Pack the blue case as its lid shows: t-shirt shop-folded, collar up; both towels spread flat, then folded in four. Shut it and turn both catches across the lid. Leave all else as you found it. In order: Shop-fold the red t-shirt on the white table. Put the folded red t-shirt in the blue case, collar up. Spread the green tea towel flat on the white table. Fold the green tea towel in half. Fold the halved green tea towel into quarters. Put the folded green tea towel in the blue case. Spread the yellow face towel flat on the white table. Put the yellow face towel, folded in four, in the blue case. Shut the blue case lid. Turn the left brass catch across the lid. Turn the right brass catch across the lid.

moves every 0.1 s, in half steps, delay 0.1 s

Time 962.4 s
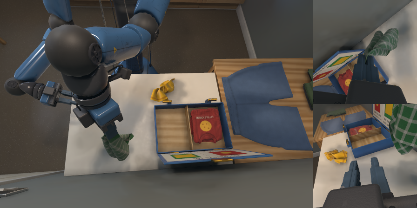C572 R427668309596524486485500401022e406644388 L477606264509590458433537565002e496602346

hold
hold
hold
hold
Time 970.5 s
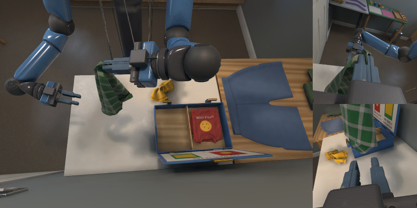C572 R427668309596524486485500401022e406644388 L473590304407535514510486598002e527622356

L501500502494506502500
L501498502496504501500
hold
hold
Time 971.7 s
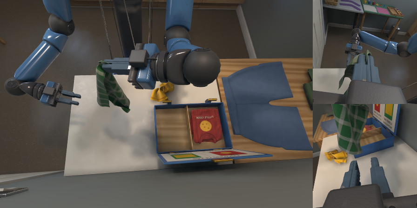C572 R427669309596524486485500401022e406644388 L473590305408534519517492598002e527621354

hold
hold
hold
hold
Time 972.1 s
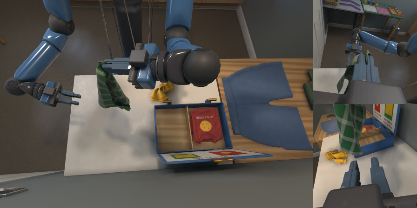C572 R427668309596524486485500401022e406644388 L473590305408534519517492598002e527621354

hold
hold
hold
hold
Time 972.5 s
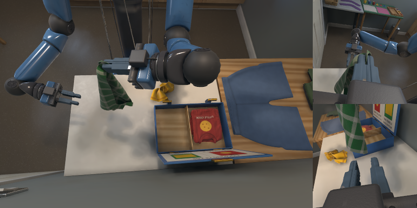C572 R427668309596524486485500401022e406644388 L473590305408534519517492598002e527621354

hold
hold
hold
hold
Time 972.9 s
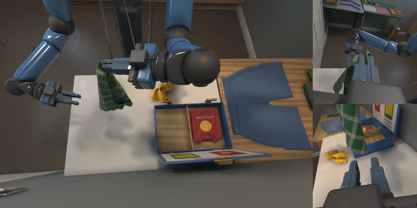C572 R427668309596524486485500401022e406644388 L473590305408534519517492598002e527621354

hold
hold
hold
hold
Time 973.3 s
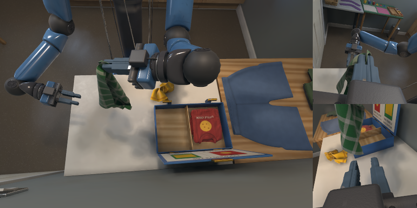C572 R427668309596524486485500401022e406644388 L473590305408534519517492598002e527621354

hold
hold
hold
hold
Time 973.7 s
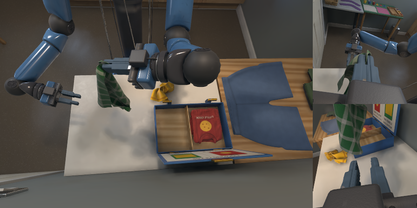C572 R427668309596524486485500401022e406644388 L473590305408534519517492598002e527621354

hold
hold
hold
hold
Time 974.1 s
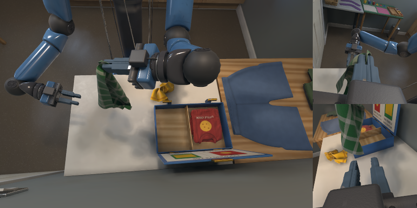C572 R427668309596524486485500401022e406644388 L473590305408534519517492598002e527621354

hold
hold
hold
hold
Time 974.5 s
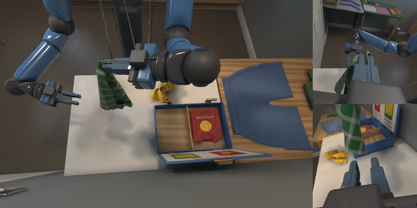C572 R427668309596524486485500401022e406644388 L473590305408534519517492598002e527621354

hold
hold
hold
hold
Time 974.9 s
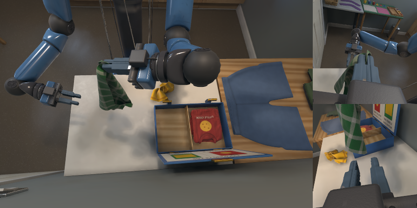C572 R427668309596524486485500401022e406644388 L473590305408534519517492598002e527621354

hold
hold
hold
hold
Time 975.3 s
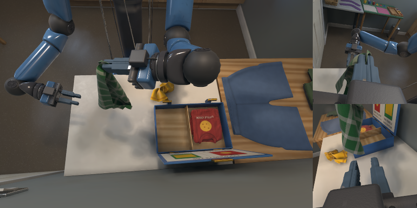C572 R427668309596524486485500401022e406644388 L473590305408534519517492598002e527621354

hold
hold
hold
L501500497500496500500
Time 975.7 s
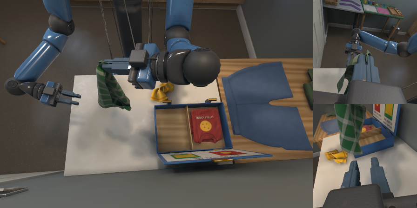C572 R427668309596524486485500401022e406644388 L473590305408534519517492598002e527621354

L501500496500492500500
L501498496498490501500
R503500501500502500500 L501498496499490503500
L501498496501488502500
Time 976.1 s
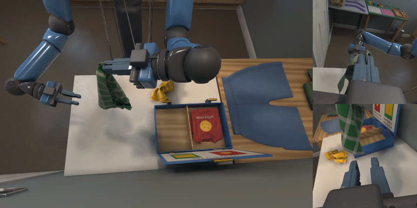C572 R427669309596524485485500401022e406644388 L473590304407534513512492599002e527622355

R503500501 L500498494500486500500
L500500494500486500500
R503500501500502500500 L501500491500486500500
L501500491500484500500
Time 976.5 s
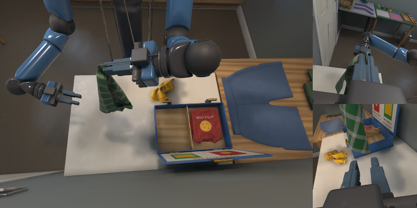C572 R427669309596524485484500401022e407644389 L473590302406534504501492600002e528624358

R503500501 L502498493498482501500
R503500501500502500500 L502498493498482501500
L501500491500480500500
R503500501 L501500491501480502500
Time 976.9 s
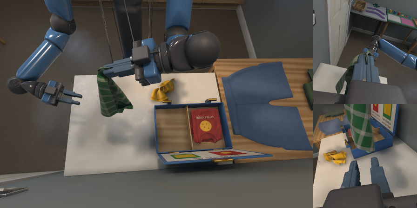C572 R428669309596524483483500402022e407644390 L474590300406534491488493599002e528627361

R503500501500502500500 L501498489501480502500
R503500501 L503498489500478500500
R503502501500502500500 L503500491500478500500
R504502501 L503500491498476501500
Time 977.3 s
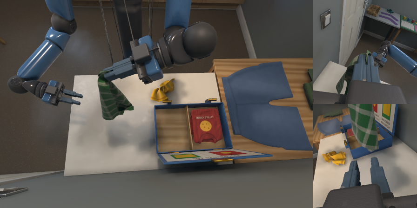C572 R428669309595524482481500402022e408645391 L474590298409533476472492596002e527630364

R505500503500502500500 L503500489500476500500
R505500503 L503500489501476502500
R504500501500502500500 L505498488499474503500
R504500499 L505500490500474500500
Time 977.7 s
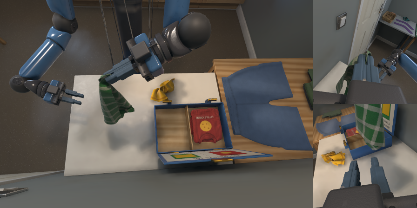C572 R429669310595524481480500402022e409645392 L475590295414532460456492589002e526632368

R504500501500502500500 L505500490500474500500
R504502501500504500500 L507500487500472500500
R504502501 L507498489500472500500
R504500501500502500500 L507498489501474502500
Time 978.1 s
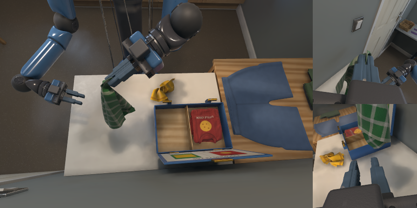C572 R430670309595524479478501402022e409645393 L476590292424532443438492578002e524635372

R506500500 L507500489501478502500
R506502500500502500500 L507498489500478500500
R506502500500504500500 L507500489500476500500
R506502500 L507500489501476502500
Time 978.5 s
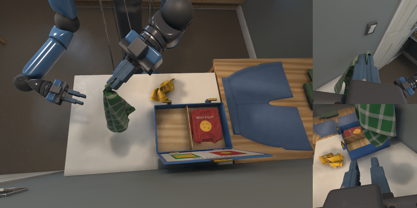C572 R431670309594524477477501403022e410646394 L478590290435532431425491566002e522637375

R506500500500502500500 L507500489501476502500
R506502500500504500500 L510498491501476502500
R506502500 L510498491500476500500
R506502500500502500500 L510500491500476500500
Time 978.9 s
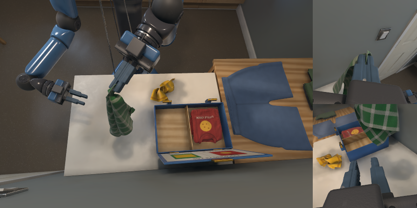C572 R433671309594524475474501403022e411646396 L480590288448532421415490551002e519638377

R506502498500502500500 L510500491501476502500
R508502498500504500500 L510498491501476502500
R508500500 L512498490501476502500
R509502501500502500500 L512500492501476502500
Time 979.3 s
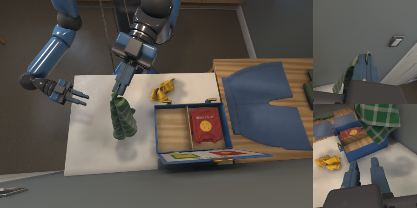C572 R434671309593525473472501404022e412647397 L482590285463532413407489535002e516638378

R508502500500504500500 L510500493500476500500
R508502500 L511500495500474500500
R506502500500502500500 L511498495501474502500
R506502500498504501500 L511500495501476502500
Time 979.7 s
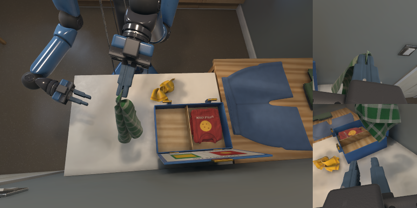C572 R436672309593525471470501404022e413647398 L484590284480532407402488517002e512638379

R508502500 L511500496501476502500
R508502500499502498500 L512498498500476500500
R508502500 L510498499500478500500
R508502500500502500500 L510500497501480502500
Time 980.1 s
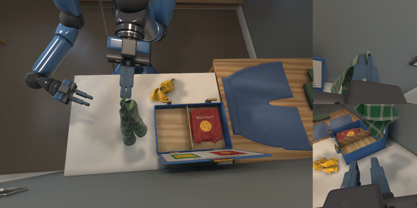C572 R438672309592524469468500405022e414647400 L487590283496532405401487499002e509637379

R508502500501504502500 L510500497501480502500
R506502500 L510500499501480502500
R506500500500502500500 L511500501499482503500
R508500500499502498500 L511498501498482501500
